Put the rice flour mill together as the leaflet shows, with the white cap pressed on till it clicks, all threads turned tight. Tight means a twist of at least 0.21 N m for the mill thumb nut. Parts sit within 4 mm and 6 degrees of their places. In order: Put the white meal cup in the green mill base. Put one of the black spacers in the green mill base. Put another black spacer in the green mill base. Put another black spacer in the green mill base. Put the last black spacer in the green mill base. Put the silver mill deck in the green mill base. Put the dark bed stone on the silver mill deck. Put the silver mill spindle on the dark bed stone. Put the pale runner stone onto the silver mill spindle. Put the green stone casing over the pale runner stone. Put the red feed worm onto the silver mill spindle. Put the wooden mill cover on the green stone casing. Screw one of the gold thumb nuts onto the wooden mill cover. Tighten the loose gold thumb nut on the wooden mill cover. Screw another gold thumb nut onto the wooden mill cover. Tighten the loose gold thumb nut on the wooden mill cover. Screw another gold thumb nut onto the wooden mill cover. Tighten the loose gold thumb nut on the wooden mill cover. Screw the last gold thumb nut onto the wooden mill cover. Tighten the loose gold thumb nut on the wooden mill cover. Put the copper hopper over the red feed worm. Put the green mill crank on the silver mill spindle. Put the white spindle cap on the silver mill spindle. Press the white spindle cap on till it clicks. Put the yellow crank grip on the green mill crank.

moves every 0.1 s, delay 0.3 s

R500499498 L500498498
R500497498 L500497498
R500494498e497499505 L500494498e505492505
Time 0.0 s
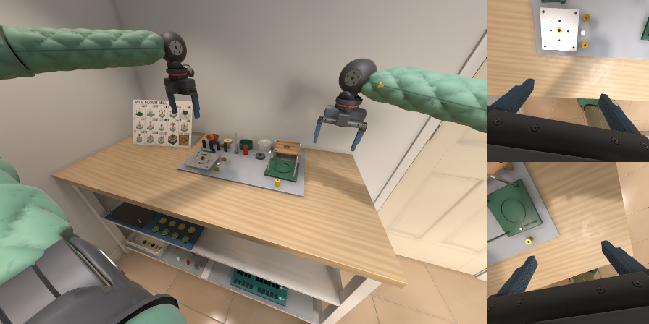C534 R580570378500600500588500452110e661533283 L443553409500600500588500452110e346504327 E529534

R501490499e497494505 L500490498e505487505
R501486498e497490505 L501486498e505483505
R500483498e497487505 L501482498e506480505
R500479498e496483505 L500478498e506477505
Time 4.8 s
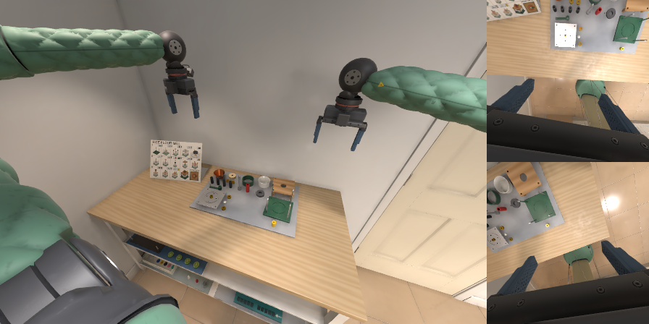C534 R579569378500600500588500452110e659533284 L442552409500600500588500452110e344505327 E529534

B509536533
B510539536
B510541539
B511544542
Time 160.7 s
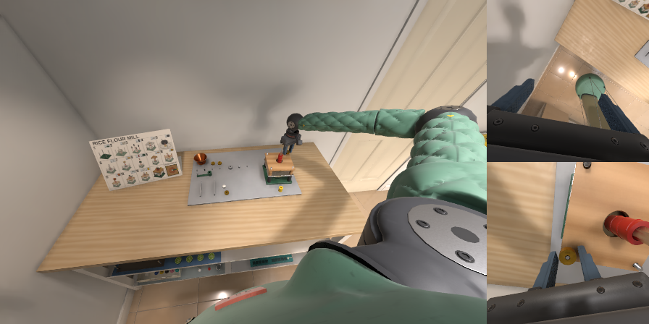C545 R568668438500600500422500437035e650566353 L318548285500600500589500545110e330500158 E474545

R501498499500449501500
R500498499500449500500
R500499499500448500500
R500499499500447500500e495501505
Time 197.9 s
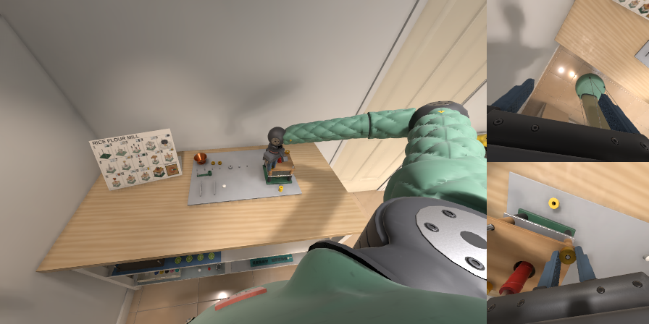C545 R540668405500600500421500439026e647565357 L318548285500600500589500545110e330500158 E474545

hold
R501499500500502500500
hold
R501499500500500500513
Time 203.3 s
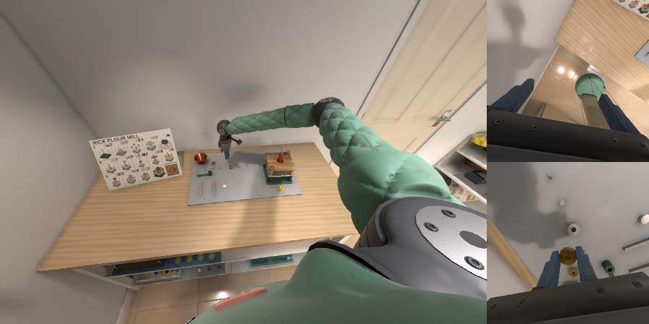C545 R479676438500600501501501400027e587573388 L319548284500600500589500545110e331500157 E474545

R546472484499471499500
R547473484500471499500
R548474483500470500500e540485482
R549475483499470500500e539487480
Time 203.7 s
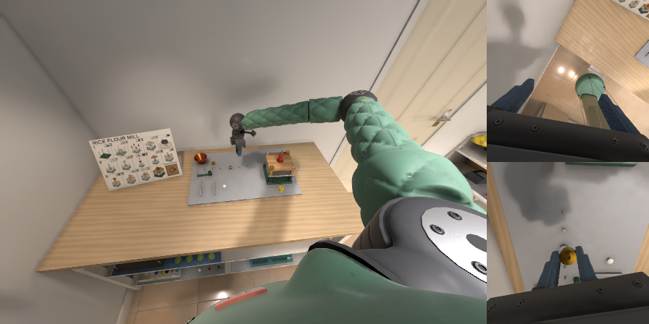C545 R498663432500600501543501410027e608566382 L318548284500600500589500545110e331500157 E474545

R549477483499469500500e538490478
R549479484499469500500e536491477
R549482483500469499500e537492474
R549483483500469500500e536493472
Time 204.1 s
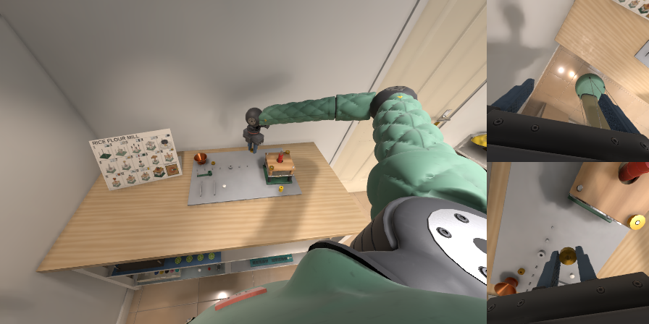C545 R518653425499600501579501439027e628559372 L318548285500600500589500545110e331500158 E474545

R550485483500468500500
R552488482500467499500
R552494481500467499500
R550501482499468500500
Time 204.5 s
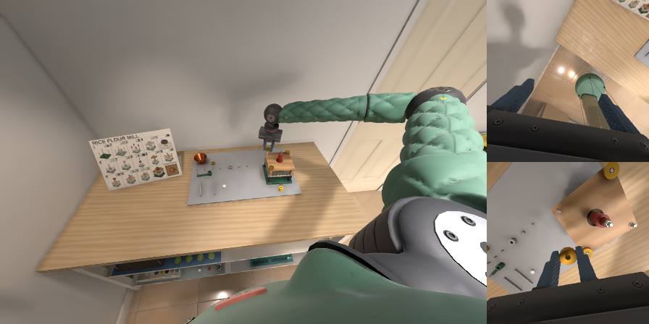C545 R539646418499600501598501482027e647556358 L318548285500600500589500545110e331500158 E474545

R547512483499470500500
R542523485500473500500
R531532489500480499500
R517535494500488499500
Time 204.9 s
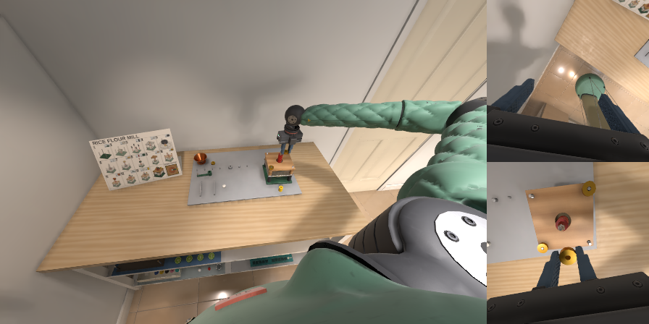C545 R561647411499600500595501530027e661556342 L318548285500600500589500545110e330500159 E474545

R507526497
R502515498
R500505498
hold
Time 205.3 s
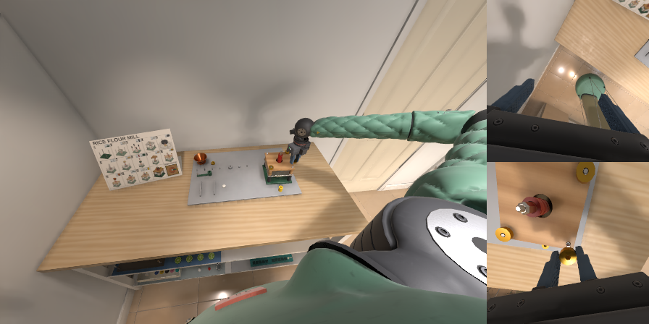C545 R570661408500600500587500549027e664558338 L318548286500600500589500545110e330499159 E474545

R500497498
hold
hold
R500499500500499500500
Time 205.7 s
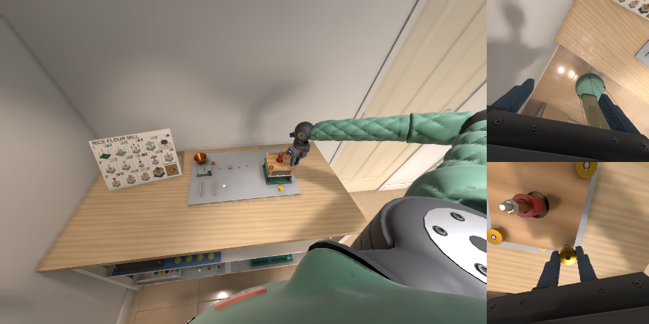C545 R571662408500600500587500549027e664559337 L318548285500600500589500545110e330500158 E474545

R500501500
R499504499
R499505499
R500505499
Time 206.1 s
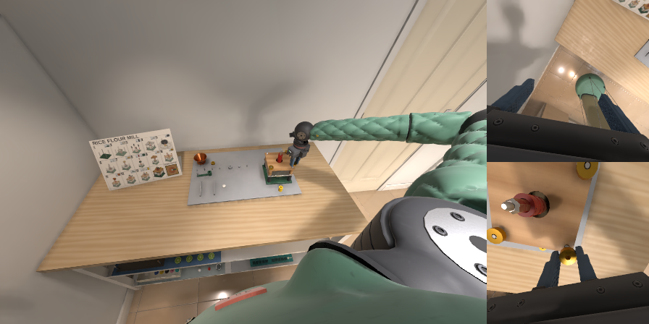C545 R570663408500600500587500550027e664559338 L318548285500600500589500545110e330500159 E474545

R500503499
R500501499
hold
hold
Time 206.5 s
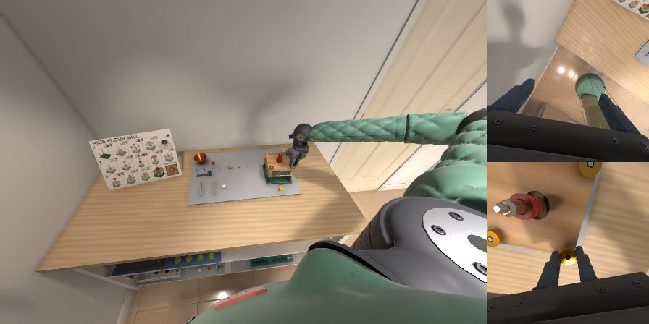C545 R570665408500600500587500550027e663559339 L318548285500600500589500545110e330500159 E474545

hold
hold
hold
R500498498
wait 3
R501503499
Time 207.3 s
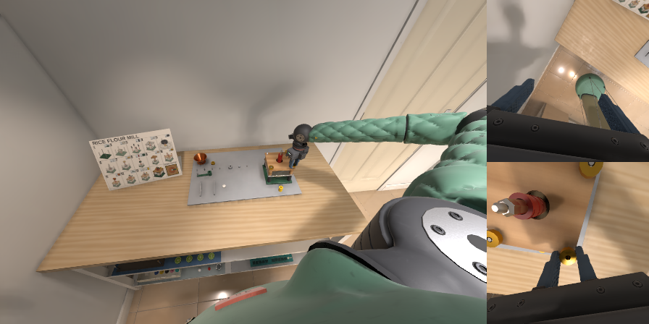C545 R570665408500600500587500550027e663559339 L318548285500600500589500545110e330500159 E474545

R500507499500504500500
R500505499500523500500
R500500499500544500500e497499505
R500500498500553500500
R500500498500556500500
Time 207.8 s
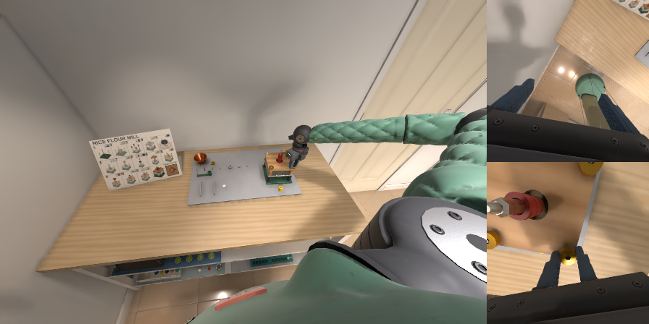C545 R570667408500600500590500543027e663560340 L318548285500600500589500545110e330500159 E474545

R500500498500555500500
R500500498500555500500
R500500498500555500500e496500506
R500500498500555500500
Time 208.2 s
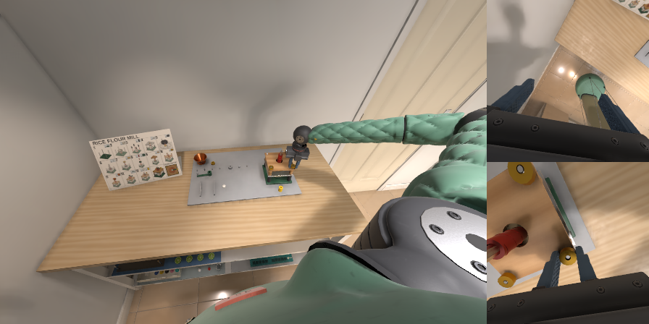C545 R570667408500600500594500466027e663560339 L318548285500600500589500545110e330500159 E474545

R500500498500555500500
R500500498500556500500
R500500498500556500500
R499500499500555500500e496500506
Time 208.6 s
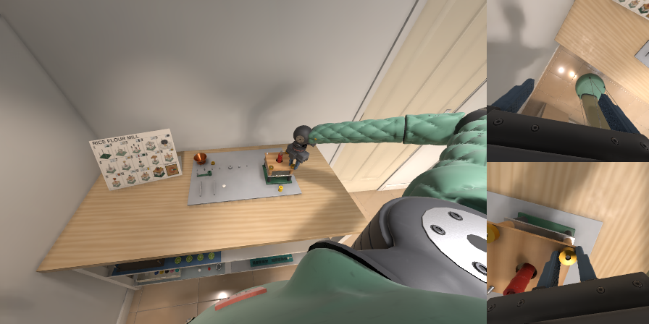C545 R570667408500600500539500408027e663560339 L318548285500600500589500545110e330500159 E474545

R499500499500556500500
R499500499500556500500
R499500499500556500500
R500500499500555500500
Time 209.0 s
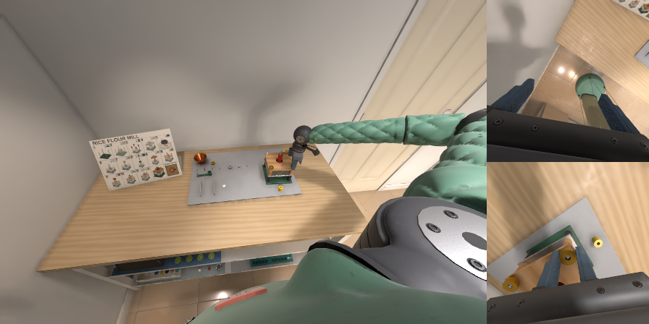C545 R570667408500600500458500409027e663560339 L318548285500600500589500545110e330500159 E474545

R500500499500556500500e497499505
R500500499500555500500
R499500499500555500500
R500500499500555500500
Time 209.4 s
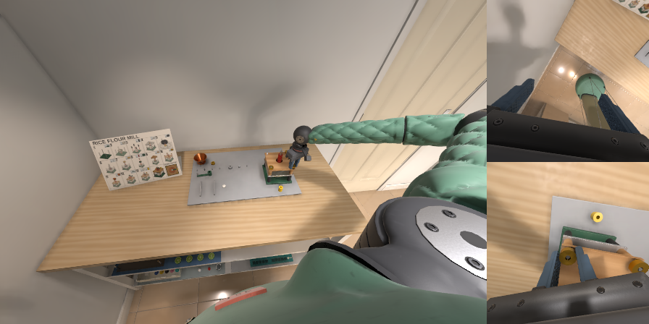C545 R570667408500600500404500471027e663560339 L318548285500600500589500545110e330500159 E474545

R500500499500556500500
R500500499500556500500
R500500499500555500500e496500506
R500499499500555500500
